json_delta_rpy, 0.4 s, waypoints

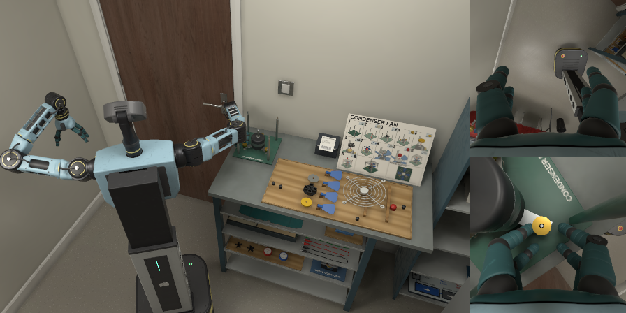R 443 -517 37, -38 -18 -91, -43 91 0, 33, tips 18 -26 131, 19 22 131, -19 23 131, -19 -22 131. L 341 321 313, 0 0 -100, 0 -100 0, 112, tips 19 66 131, 19 -66 131, -19 -66 131, -19 66 131. Base. Camera -1145 -244 1457, 72 -10 -69, -18 -98 -4

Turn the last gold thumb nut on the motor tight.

{"right": {"position": {"x": 12.7, "y": 1.9, "z": 0.4}, "rotation": {"roll": 0.2, "pitch": 0.0, "yaw": 0.1}, "grip": 0.25, "thumb": {"thumb_x": 0.9, "thumb_y": 4.6, "thumb_z": -0.8}, "index": {"index_x": 0.0, "index_y": 0.1, "index_z": -0.1}, "middle": {"middle_x": 0.0, "middle_y": -0.8, "middle_z": 0.2}, "ring": {"ring_x": 0.0, "ring_y": 0.9, "ring_z": -0.6}}, "left": {"position": {"x": -2.4, "y": -0.2, "z": 0.8}, "rotation": {"roll": 0.0, "pitch": -0.2, "yaw": 0.0}, "ring": {"ring_x": 0.0, "ring_y": 0.1, "ring_z": 0.0}}, "base": {"forward": -0.1, "left": 0.0, "turn_left": 0.0}}
